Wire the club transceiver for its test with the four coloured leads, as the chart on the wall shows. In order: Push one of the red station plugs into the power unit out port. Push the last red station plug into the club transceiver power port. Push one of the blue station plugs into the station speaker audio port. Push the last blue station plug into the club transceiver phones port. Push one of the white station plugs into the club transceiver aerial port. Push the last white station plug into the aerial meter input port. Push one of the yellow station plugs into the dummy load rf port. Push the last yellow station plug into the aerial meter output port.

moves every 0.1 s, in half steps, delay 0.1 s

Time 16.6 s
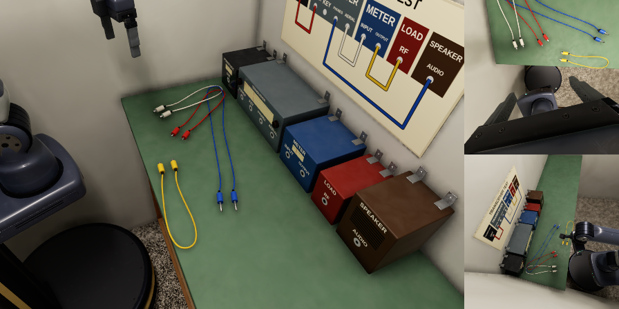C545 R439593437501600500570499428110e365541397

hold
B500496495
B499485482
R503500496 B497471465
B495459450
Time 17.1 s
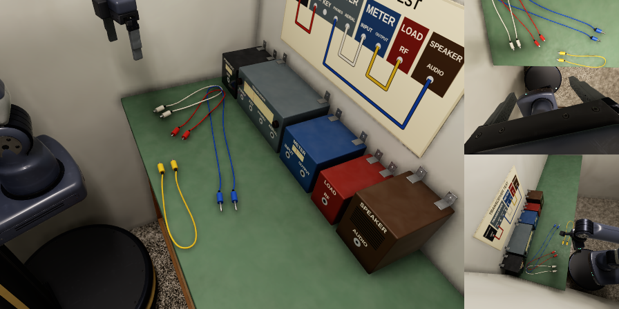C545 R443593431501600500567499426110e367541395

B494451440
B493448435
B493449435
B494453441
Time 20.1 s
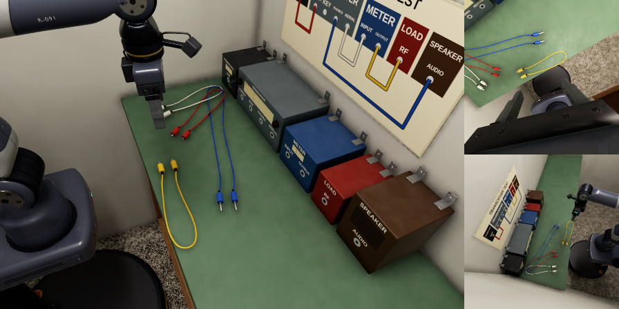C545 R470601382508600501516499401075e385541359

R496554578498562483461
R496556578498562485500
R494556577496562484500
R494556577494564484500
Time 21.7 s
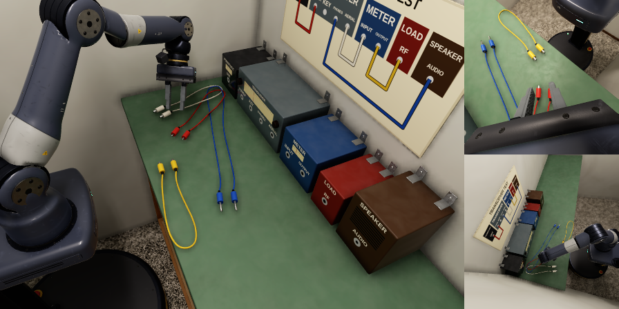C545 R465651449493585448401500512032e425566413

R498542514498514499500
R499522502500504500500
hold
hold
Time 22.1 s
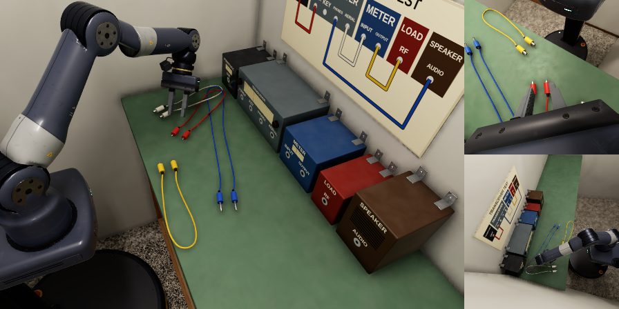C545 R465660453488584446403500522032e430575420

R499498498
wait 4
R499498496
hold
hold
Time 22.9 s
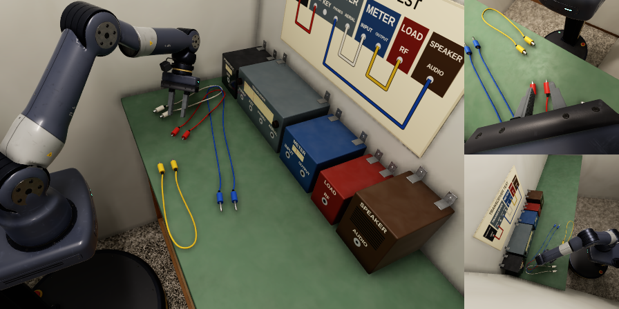C545 R464660452488584447402500522032e430575420

hold
R495506495
R491516494500502500500
R491532494
R493548494
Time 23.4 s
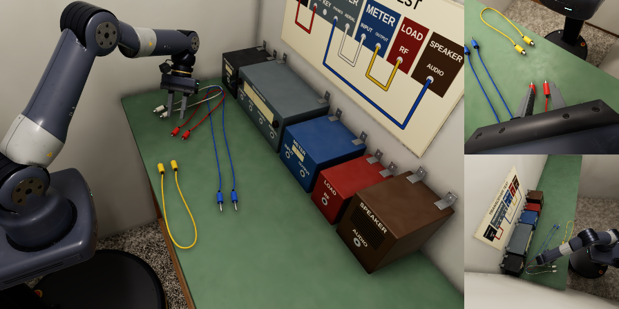C545 R464661452488584447403500523032e430575420

R495556495
R499554498
R501540498
R499524498
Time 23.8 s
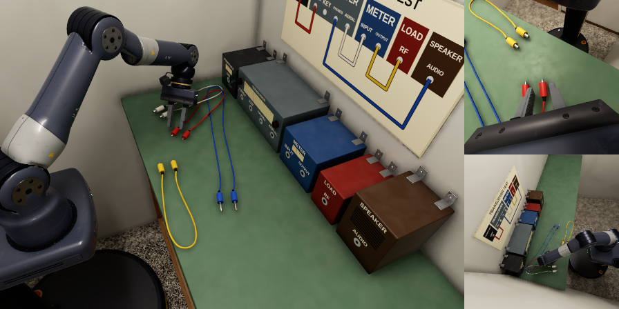C545 R463673451487584447403500523032e431580422

R499510496
hold
hold
R499498498500500500468
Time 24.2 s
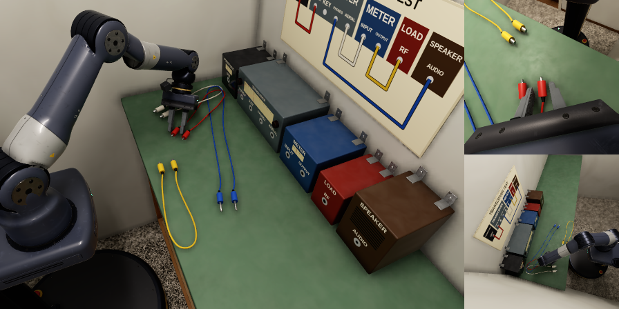C545 R463676451487584447403500523032e432581423

hold
hold
hold
hold
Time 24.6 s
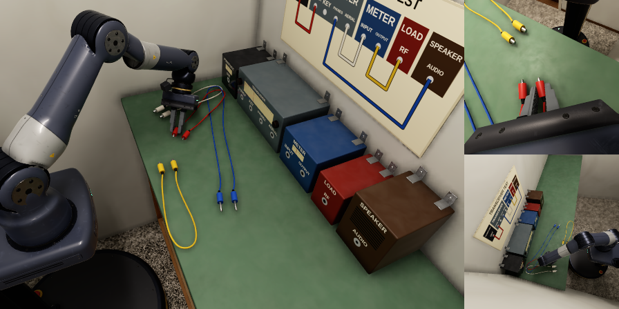C545 R463676451487584447403500523016e432581423

hold
R501484498
R501466498
R499440498502494501500
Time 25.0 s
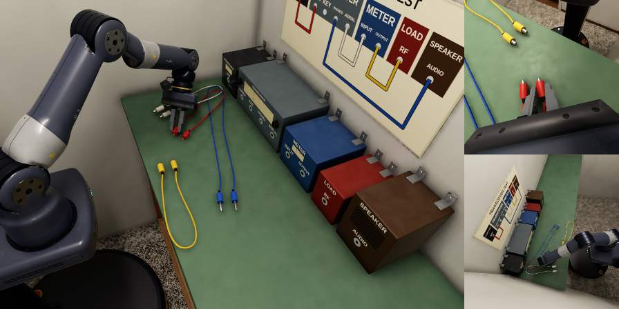C545 R463674451487584447403500523016e432581423

R499420498500484500500
R501422498500466500500
R501440498500450500500
R501464498500440500500
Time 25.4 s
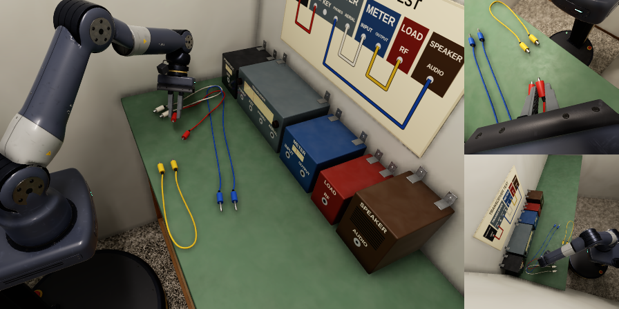C545 R463659451497584446400500505016e427573419

R501484498500434500500
R501496496500430500500
R502498499500430500500
R504498507502430501500
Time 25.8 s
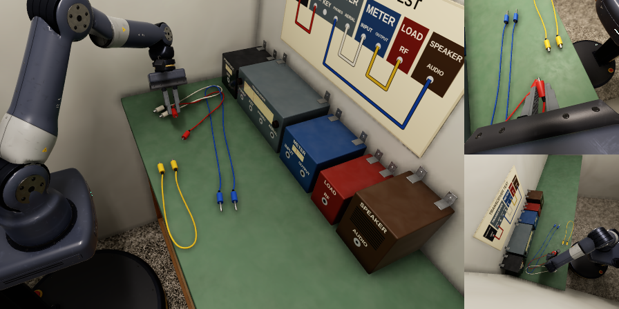C545 R463656451524584451410500456016e419565416

R507498519502430501500
R517498546502430501500
R525500575500430500500
R536500603500428500500
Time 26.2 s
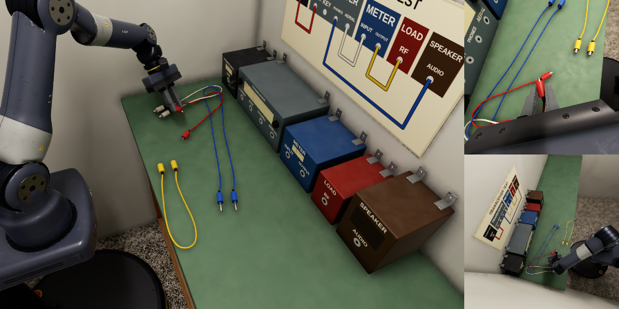C545 R466656459545584470445500417016e413560412

R541500617502430501500
R542500621502432501500
R545502624502430501500
R549508625504430501500
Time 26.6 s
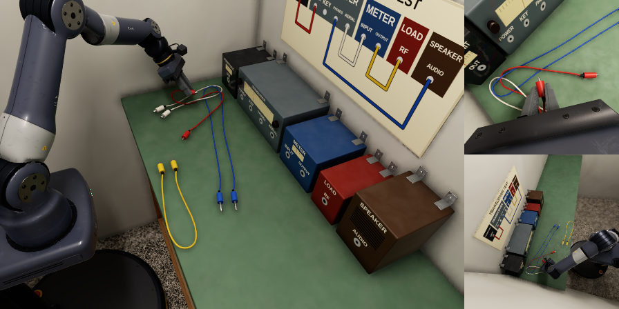C545 R475656485554584496494499400016e414566418

R555518620504434501500
R559534603502448501500
R557544580502464501500
R542536544502480501500
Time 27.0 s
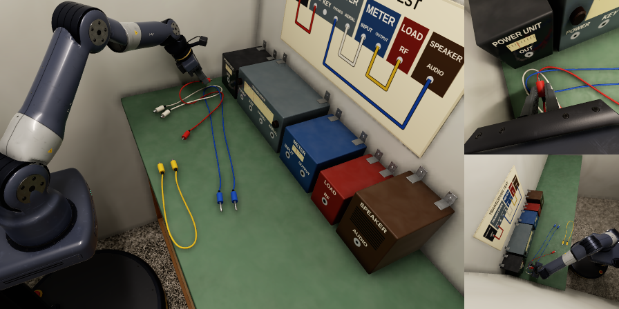C545 R486662509551584519536499407016e422578426

R526524519
R512510503
R503504497502500501500
hold
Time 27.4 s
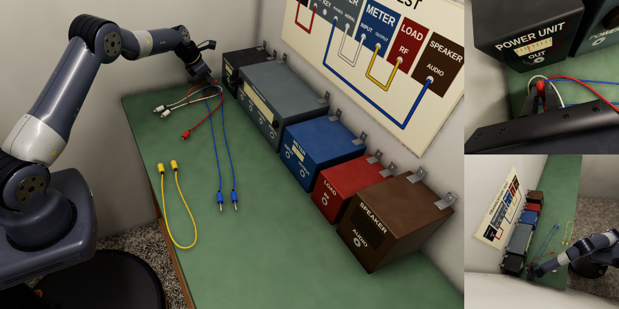C545 R491666513549584522542499409016e427586430

hold
hold
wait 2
R511494499501500498500
R521492497501500496500
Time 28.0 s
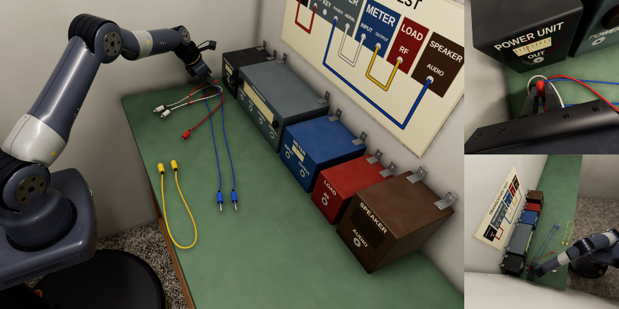C545 R491666513549584523542500409016e427586430

R526492497
R523492498502500499500
R522494502502500499500
R522496504
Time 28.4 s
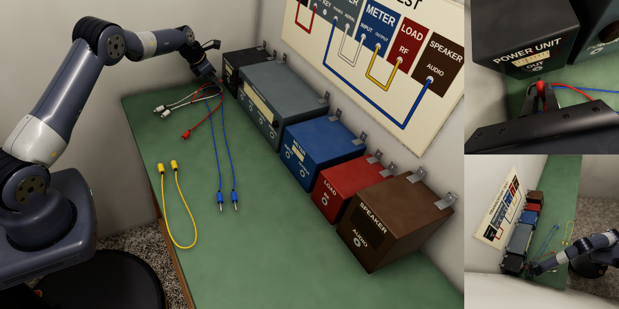C545 R496665513551583523542500409016e429587430

R515500504
R510498503
R508498502
R510500503
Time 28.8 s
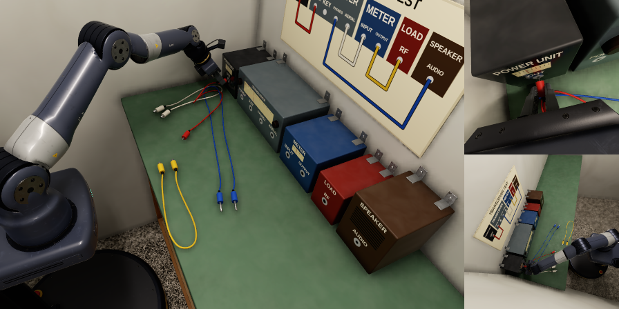C545 R500665514551583524542500409016e431590430

R514500504
R517498505
R521498508
R525500509
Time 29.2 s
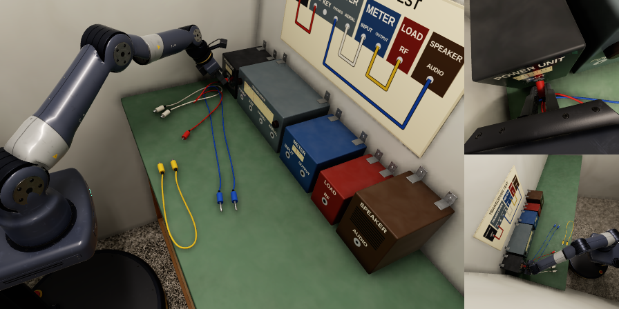C545 R501665515550583523542500409016e432593431

hold
hold
R506498502
R497498497
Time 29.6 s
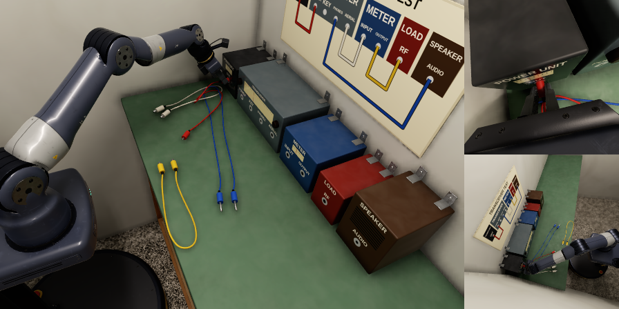C545 R502665516550584523542500409016e433595432

R495498497
R497498495501500498500
hold
hold
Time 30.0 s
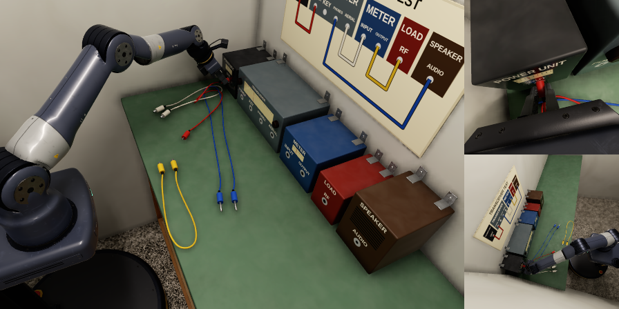C545 R502665515551583524542500409016e432593431

R497498495500500500515
hold
hold
hold
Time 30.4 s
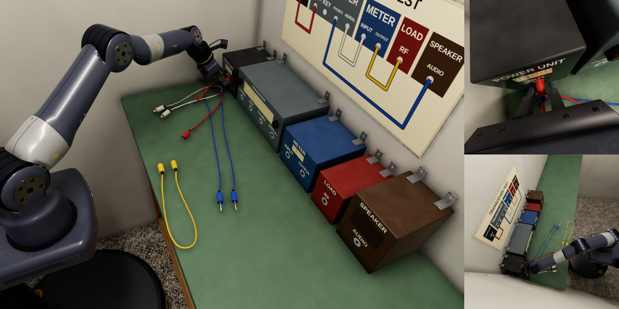C545 R502665515551583524543500410031e432592431

hold
R493488496
R482478491
R465462478500506500500
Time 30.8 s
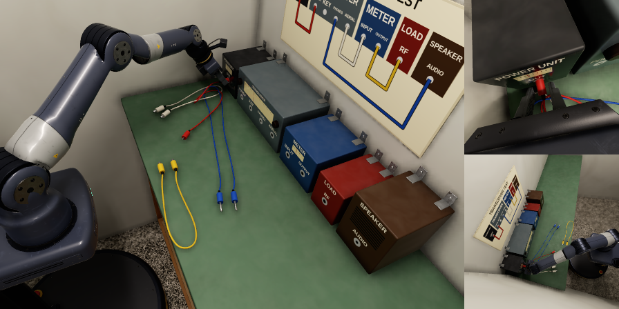C545 R501664515551583524543500410031e431592431

R453450467500512500500
R452452454500528500500
R460468442500544500500
R469484438500556500500
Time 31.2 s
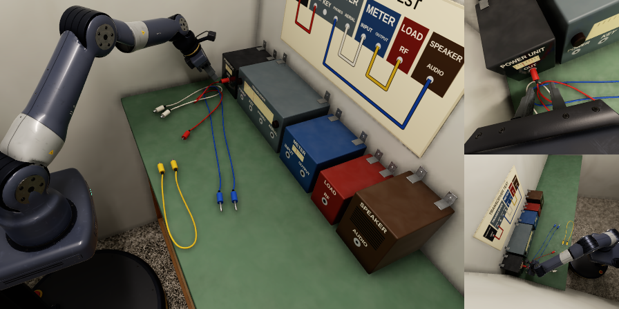C545 R492655507554583516528500404031e425580427

R476492434498564501500
R480498435498568501500
R480498435500568500500
R481498433500570500500
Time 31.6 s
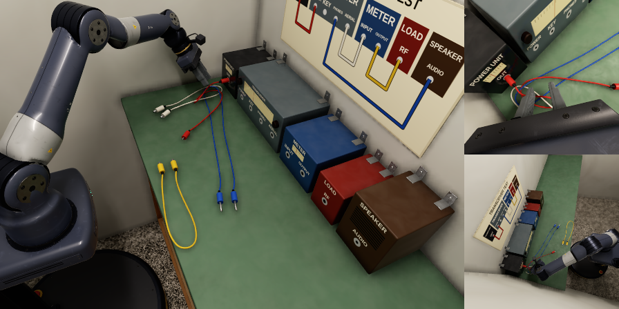C545 R487654494555583490482500402031e421578427

R481498433498568501500
R480500435498568501500
R479500432500570500500
R479500432500568500500
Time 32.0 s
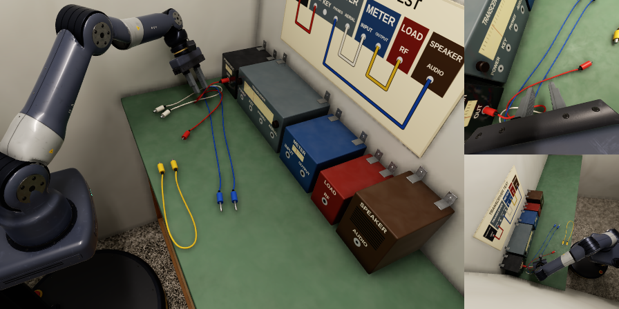C545 R482654480543583465436500423031e422580428

R478498434500568500500
R478498436500568500500
R480498435499568502500
R478498434499568502500
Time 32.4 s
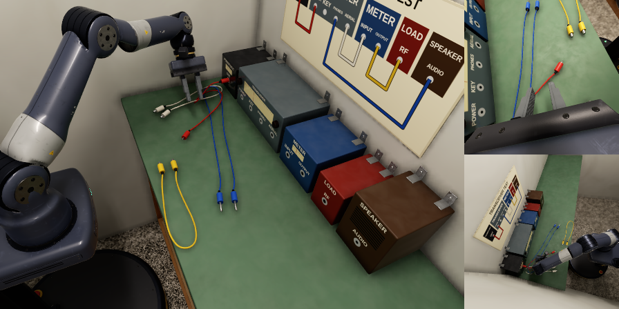C545 R478654466520584449407501464031e426580426

R478498436500566500500
R479506438500564500500
R481514441500562500500
R486526453500550500500
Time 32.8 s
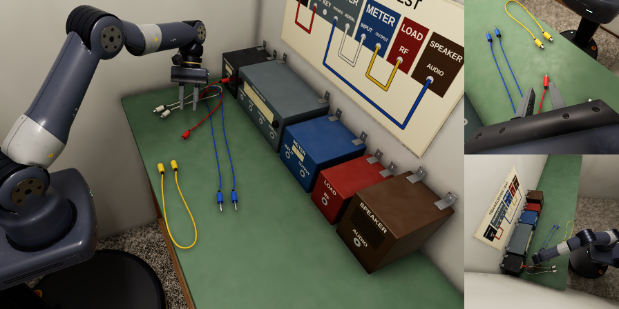C545 R474655453493584446401500513031e432578420

R490534468500532500500
R493532481500518500500
R496520493
R499508498
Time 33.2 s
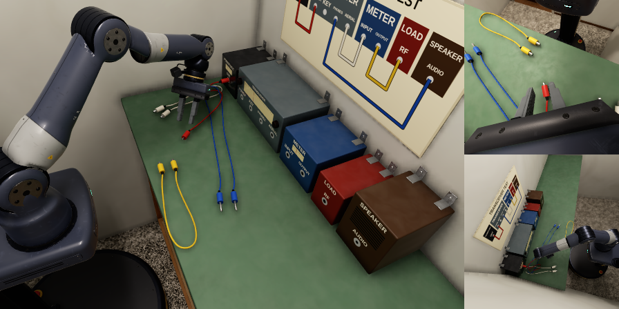C545 R472662447482584449406500534031e435577417

R501502498500500500500
hold
hold
R499510498500504500500
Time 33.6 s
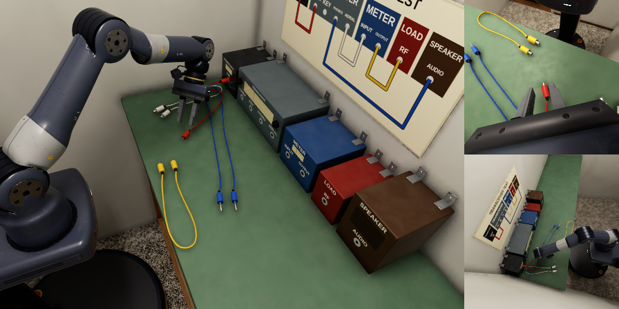C545 R472663447481584448406500534031e436578417

R501524498500506500500
R501542498500506500500
R501552498502504501500
R499546498
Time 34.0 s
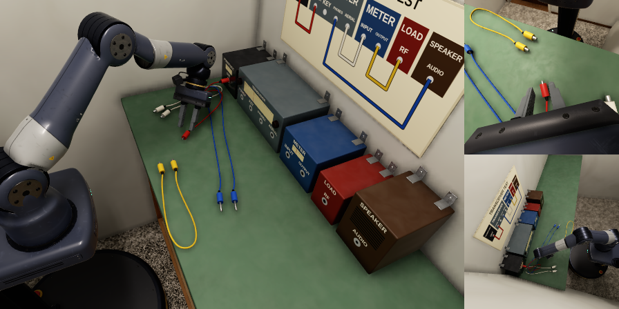C545 R472669447479584449407500538031e438580419

R499532498
R499514498
hold
hold
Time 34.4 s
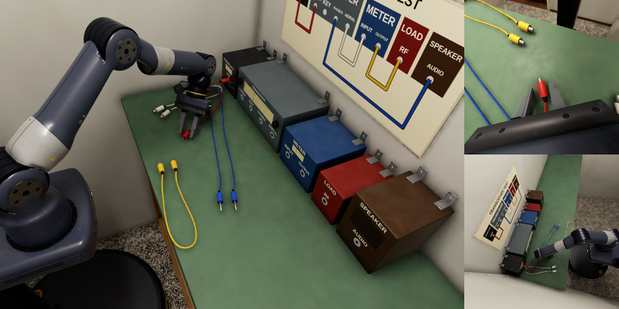C545 R472676447479584450408500538031e439584420

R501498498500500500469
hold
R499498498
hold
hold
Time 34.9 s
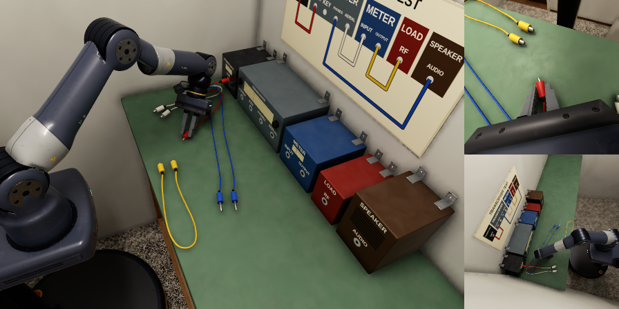C545 R472676447479584449408500538016e439584420

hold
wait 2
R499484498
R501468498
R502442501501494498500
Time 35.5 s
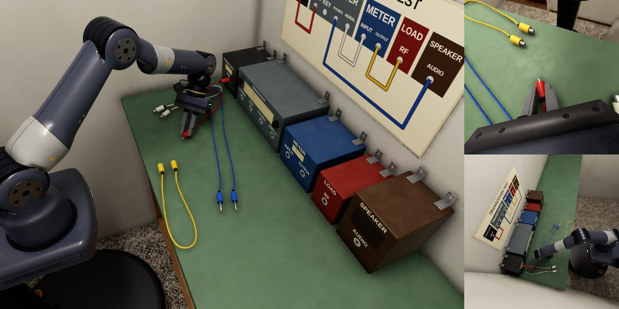C545 R472673447479584449408500538016e439583420

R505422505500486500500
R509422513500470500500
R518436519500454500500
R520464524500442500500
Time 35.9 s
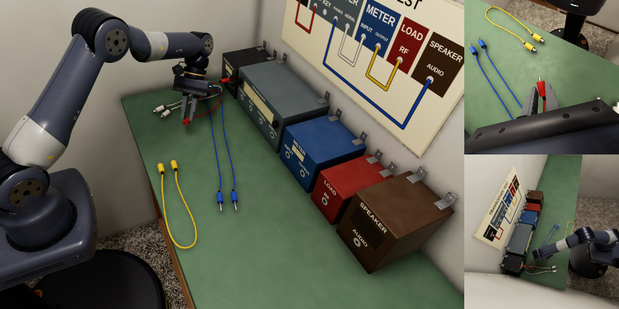C545 R474659450488584447402500522014e435578418

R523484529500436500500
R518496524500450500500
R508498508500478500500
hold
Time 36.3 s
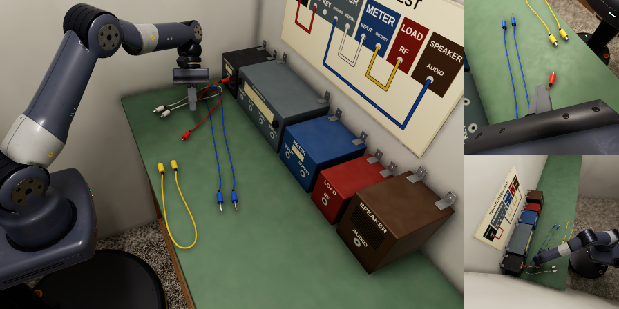C545 R478655455509584446401500484000e430577421

hold
R495502495500508500531
R492506490500518500500
R486512482501534498500
